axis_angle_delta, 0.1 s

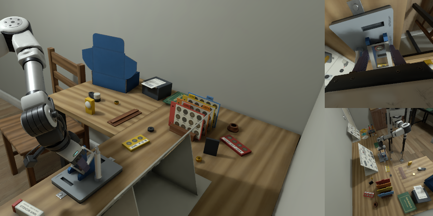R 677 -151 57, 39 22 -89, -50 87 0, 57. Base. Camera 598 -798 606, 42 77 -48, 89 -44 9

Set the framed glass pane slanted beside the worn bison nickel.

position: 0.0 0.1 -0.1; rotation: -0.38 0.91 0.18 0.1; gripper: 7.2
base: 0.0 0.0 0.0
